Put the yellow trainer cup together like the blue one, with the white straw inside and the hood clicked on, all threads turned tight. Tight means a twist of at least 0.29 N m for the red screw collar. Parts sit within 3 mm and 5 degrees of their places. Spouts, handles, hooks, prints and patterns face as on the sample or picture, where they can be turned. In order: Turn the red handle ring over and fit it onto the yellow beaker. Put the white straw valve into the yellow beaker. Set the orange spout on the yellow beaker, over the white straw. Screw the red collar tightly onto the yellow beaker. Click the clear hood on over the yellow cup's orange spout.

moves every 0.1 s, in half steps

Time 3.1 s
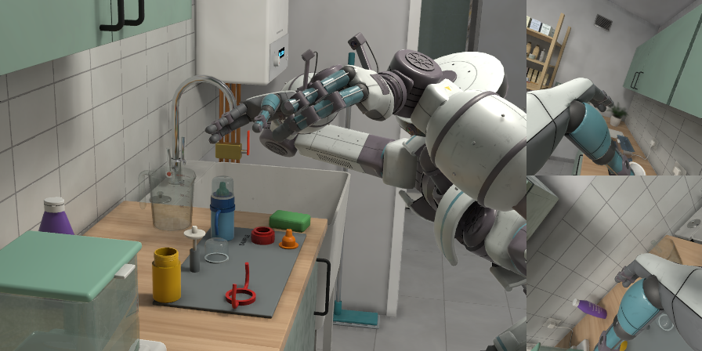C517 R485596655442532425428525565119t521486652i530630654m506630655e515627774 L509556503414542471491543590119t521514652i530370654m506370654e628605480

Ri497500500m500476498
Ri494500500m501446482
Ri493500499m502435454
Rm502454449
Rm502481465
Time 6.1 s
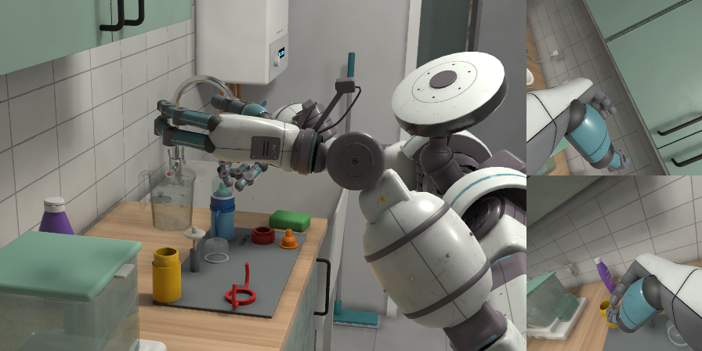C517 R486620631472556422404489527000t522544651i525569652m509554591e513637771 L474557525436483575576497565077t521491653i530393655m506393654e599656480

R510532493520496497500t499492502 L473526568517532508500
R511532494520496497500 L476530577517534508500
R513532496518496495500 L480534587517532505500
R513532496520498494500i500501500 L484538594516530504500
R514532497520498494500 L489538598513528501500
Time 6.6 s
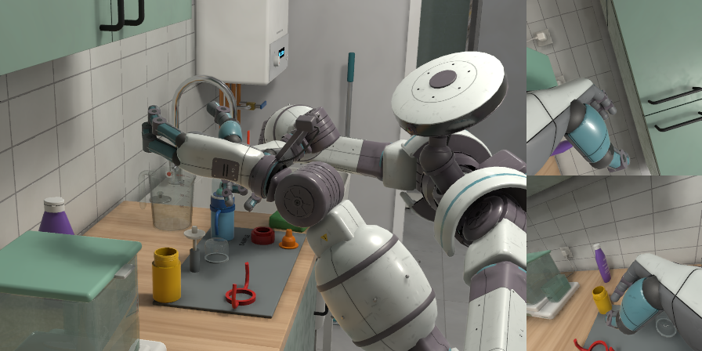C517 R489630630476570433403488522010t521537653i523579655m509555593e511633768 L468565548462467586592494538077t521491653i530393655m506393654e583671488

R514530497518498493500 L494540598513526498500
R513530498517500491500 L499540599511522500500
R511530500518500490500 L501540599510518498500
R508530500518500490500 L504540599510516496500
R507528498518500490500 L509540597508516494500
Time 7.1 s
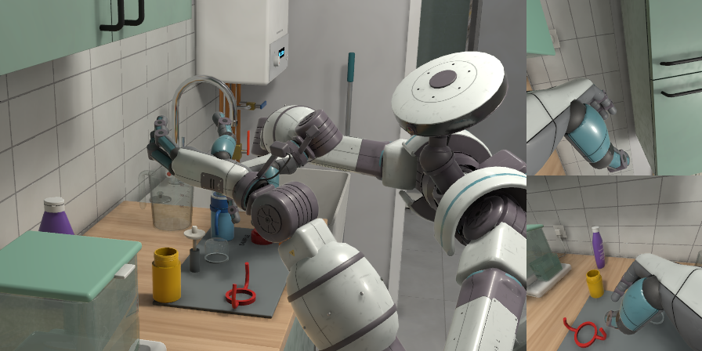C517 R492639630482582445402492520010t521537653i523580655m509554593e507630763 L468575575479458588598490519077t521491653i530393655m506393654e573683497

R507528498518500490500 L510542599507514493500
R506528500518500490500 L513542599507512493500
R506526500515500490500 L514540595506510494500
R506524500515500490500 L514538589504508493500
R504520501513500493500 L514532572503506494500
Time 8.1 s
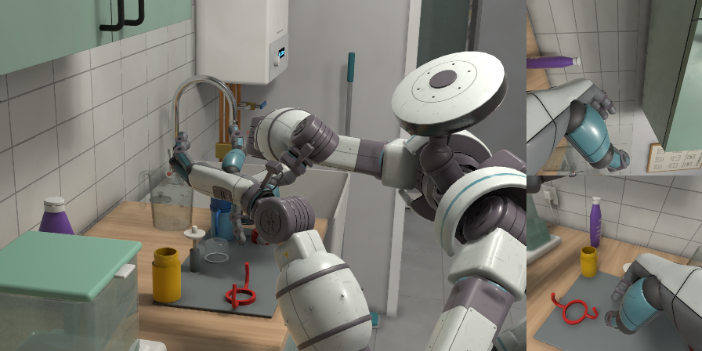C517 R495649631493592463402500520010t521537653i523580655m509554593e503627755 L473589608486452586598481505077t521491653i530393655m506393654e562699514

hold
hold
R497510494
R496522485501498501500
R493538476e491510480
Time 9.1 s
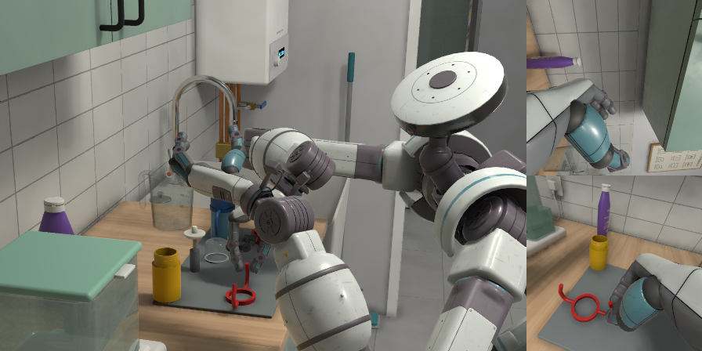C517 R493662622493593463402500519001t521542653i524572655m509554593e500633748 L473589608486452587598481505077t521491653i530393655m506393654e562699513

R500504497t500504500i501494500
Rt500504500i501494500
Rt500501500i500497499
Rt500504498i500494497m500500498
Rt501508497i501491496m500499496
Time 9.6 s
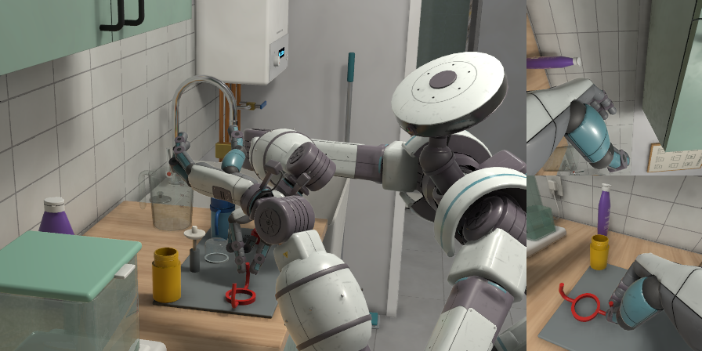C517 R493662622493593463402500519000t521543653i525567655m509554592e500633748 L473589608486452587598481505077t521491653i530393655m506393654e562699513

Rt501510497
Rt501510497i501491497m500500496
Rm500500496
Ri502490497m500500496
R500492500m500500496
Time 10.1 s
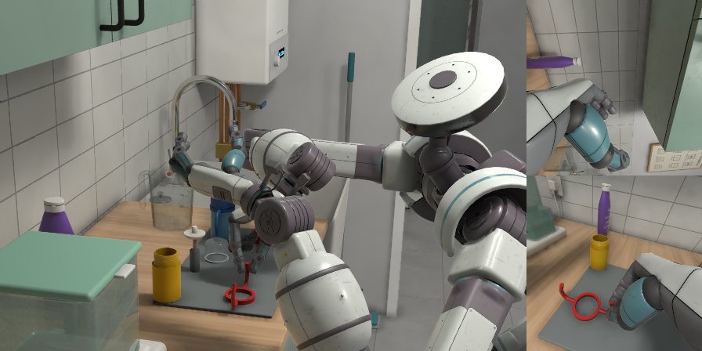C517 R493662622493593463402500519000t521545653i525568655m509554585e500633748 L473589608486452587598481505077t521491653i530393655m506393654e562699513

R499480501
R497460503496500499500t502509498m500500496
R496444504489500497500
R492430511480500497500m500501497
R488422516473500496500
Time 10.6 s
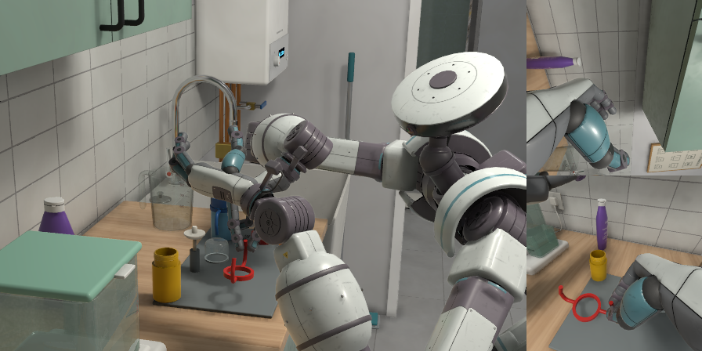C517 R491648623494588453402504519000t521544653i525568655m509555580e502630751 L473589608486452587598481505077t521491653i530393655m506393654e562699513

R482418521466500495500
R476418524462500494500
R474418527462500494500
R474420527460500495500
R474420527460500495500
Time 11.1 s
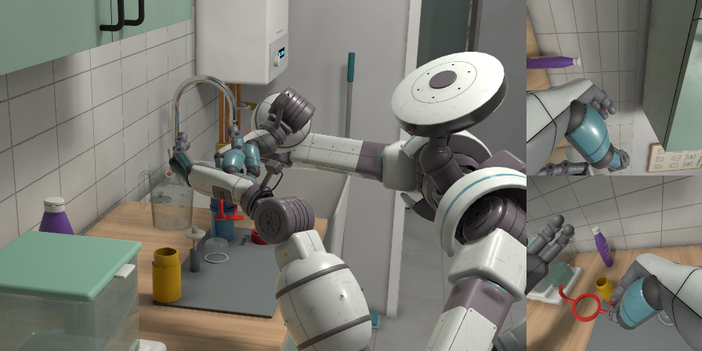C517 R485625629499567426402515516000t521545653i525568655m509555579e510634767 L473589608486452587598481505077t521491653i530393655m506393654e562699513

R474422527460500495500e535518548
R471422527460500495500e532520542
R472422526460500495500
R472422526462500494500
R472424526462500494500 L500500500
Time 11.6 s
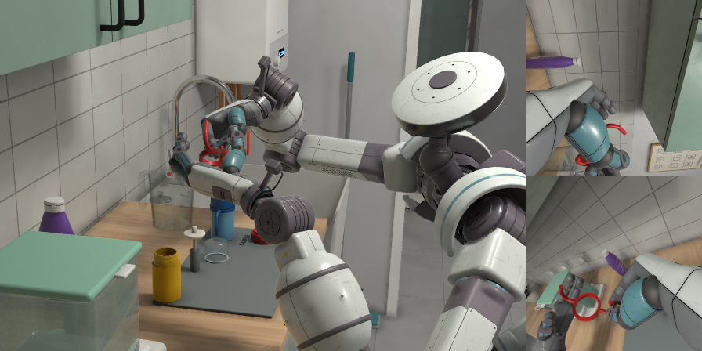C517 R478601635502538407404526508000t521545653i525568655m509555579e517640776 L473589608486452587598481505077t521491653i530393655m506393654e562698513

R475428523463500495500
R479436519466500495500
R483450514473500496500
R489468509483500497500
R493484504490502499500
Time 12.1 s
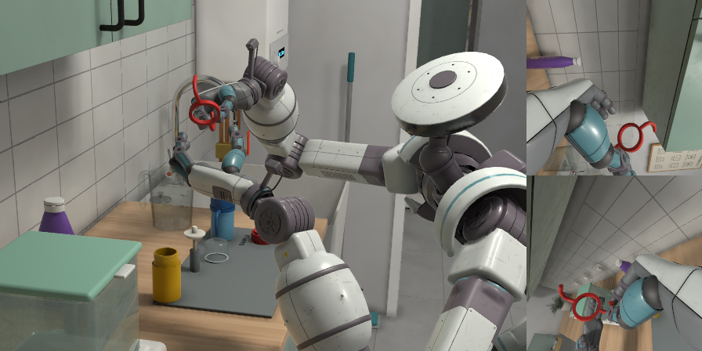C517 R473587639503515401405531501000t521545653i525568655m509555579e519644778 L473589608486452587598481505077t521491653i530393655m506393654e562699513

hold
hold
L496498504501502501500
L489494509504504504500
L486486520504504507500
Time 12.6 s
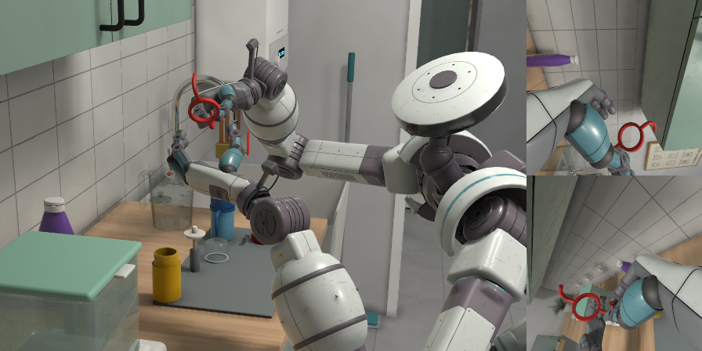C517 R473586639503514401405531502000t521545653i525568655m509555579e519645778 L472588610489450586598483503077t521491653i530393655m506393654e561699515

L486476528503504506500
L491468535
L495464537t500499500i500501500m500502500
L496470533t500495500i500504500m500505500
L496480524i500504500m500505500
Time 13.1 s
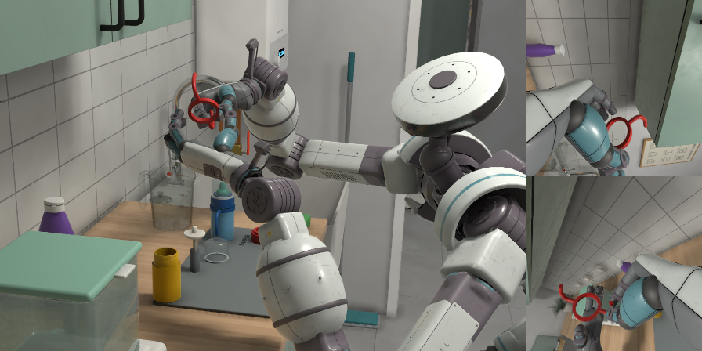C517 R473586639503514401405531502000t521545653i525568655m509555579e519645778 L470580619491449586599485501072t521488653i530396655m506396655e548697523

L497490511t500496500i500504500m500505500
L499496501t500496500i500505500m500505500
Lt500496500m500505500
Rt503509498m500501499 Lt500496500i500505500m500505500
Lt500496500i500505500m500505500
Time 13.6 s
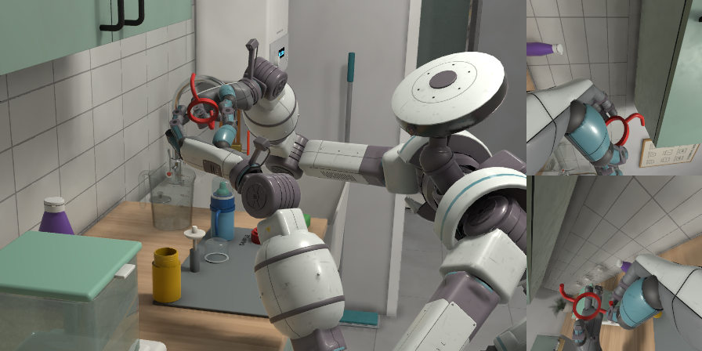C517 R473586639503514401405531502000t522544653i525568655m509556579e519645778 L469579619491449586599484501059t522483653i530403655m506404655e546697525

Lt500496500i500505500m500505500
Lt500499500i500501500m500501500
Lt500493499i500504499m500501499
Lt501487499i500507499m500503499
Lt501486498i500508499m500504499
Rt502507498i501493498 Lt501485498i500510499m500506499
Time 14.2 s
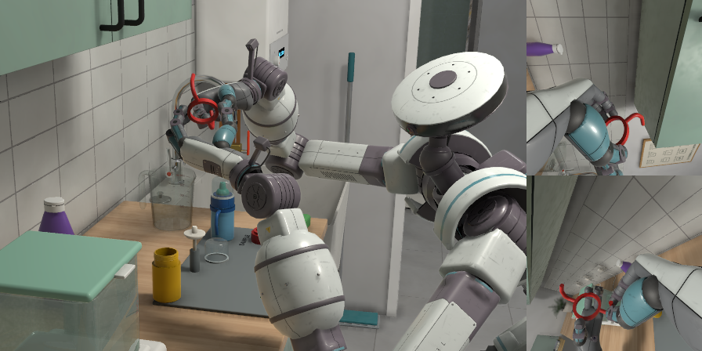C517 R473586639503514401405531502000t522544653i525568655m509556579e519645778 L469579619491449586599484501056t522481653i530404655m506405654e546697525

Rt500502499i500498499 Lm500507499
R500500503t500499500i500500499
Ri500501500
Rt500499500
Ri500501500
R500500503t500497500i500503500 L500500500
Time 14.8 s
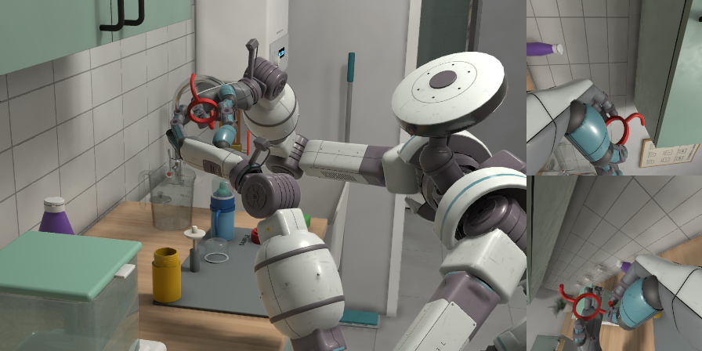C517 R473586640503514401405531502001t522542653i525570655m509556578e519645778 L469579619491449586599484501055t522481653i530405655m506406655e546697525

R500498514t500494500i499508500m500499504
R499498527503500500500t500491500i498510500m500498508 L500500500497500500500
R499506535508500500500t500494500i498508500m500499505 L500502494493502502500
R498518534516502501500t500498500m500497506e523484528 L501504487486502503500
R495532523523504502500m500498505e516474518 L500510480476504505500
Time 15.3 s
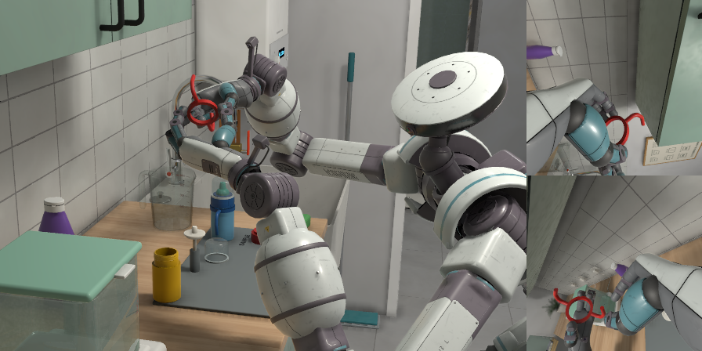C517 R472588647502520402405530504013t521534653i523581655m509554586e523643783 L469580618492454588599485501055t522481653i530405655m506406655e548693520

R495542511531504502500 L497514477469506506500
R493550504535506501500m500501503 L493518476466506509500
R490554502538506501500 L490524482463508509500
R492556500540506502500m500501502 L486524489462508508500
R492556500540506502500m500501502 L486526492462506508500
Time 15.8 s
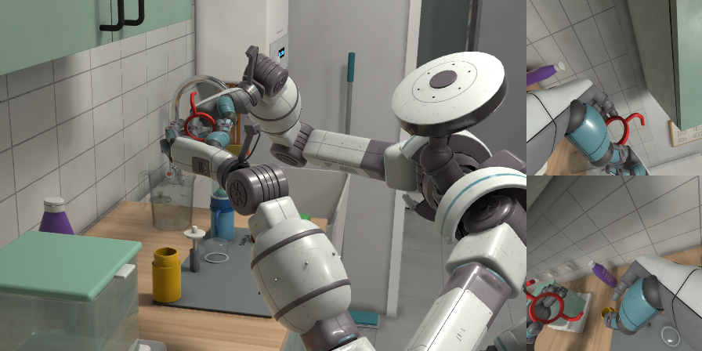C517 R470603649496550413405524518012t522534653i523581655m509553591e522636783 L468586614500484599600492499055t522481653i530405655m506406655e553678506

R493556499540506502500m500501502 L487526493462506508500
R494556497540506502500 L487524493462506508500
R494556497540506502500 L484524493462506508500
R493556499538508501500 L484526493462506508500
R493556499538508501500 L484526496462506508500
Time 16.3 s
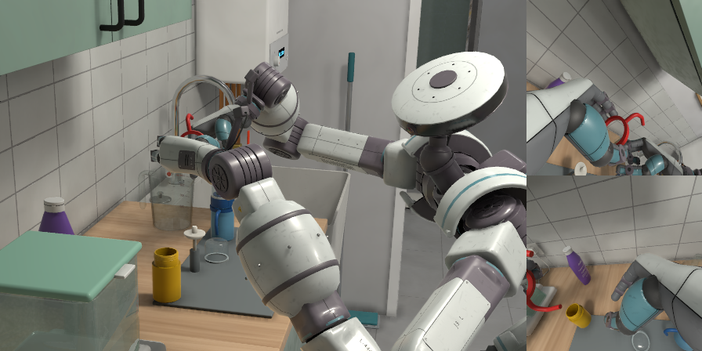C517 R468620650490577437406513531013t522534653i523581655m509554593e516630776 L464595612506519598600498494055t522481653i530405655m506406655e549668504

R494558494538506501500 L486524497463506509500
R497552494537504502500 L487524496463506509500
R499546496531504502500 L487526496462506508500e480454500
R500532497521504501500e486484478 L486526497462506508500
R501520499513502501500e493486487 L487526499462506508500
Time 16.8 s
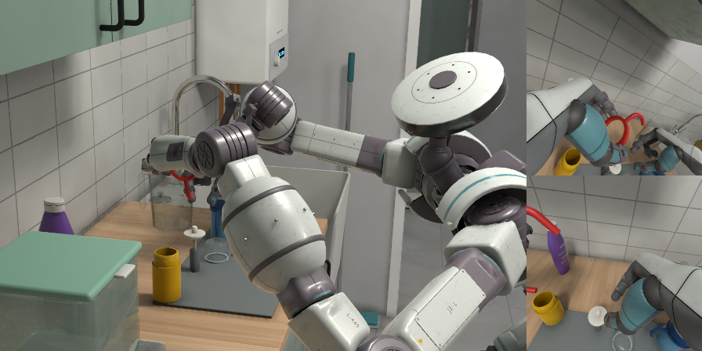C517 R467634649487591462407502537013t522534653i523581655m509554593e510625767 L460604611509552585599502488055t522481653i530405655m506406655e544657505

R500508500507502501500 L487526499462506508500
L487526499463508509500
L487526499463506509500
L487528499462506508500
L489528500462506508500
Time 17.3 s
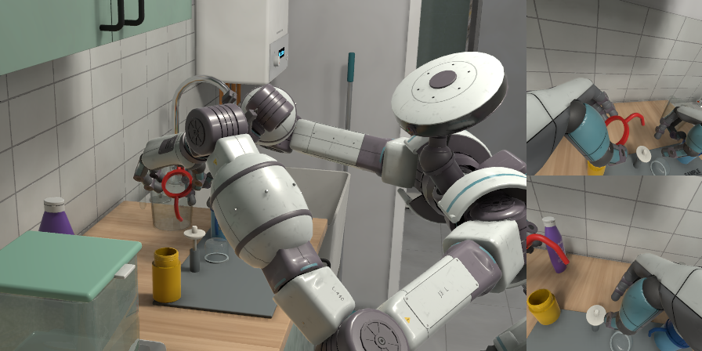C517 R467635650486593465408500538013t522534653i523581655m509554593e510624766 L457613609509579561598504481055t522481653i530405655m506406655e538648508

L487528502462506508500
L486528500463506509500
L489528500463508509500
L490530502462508508500
L490530502462506508500
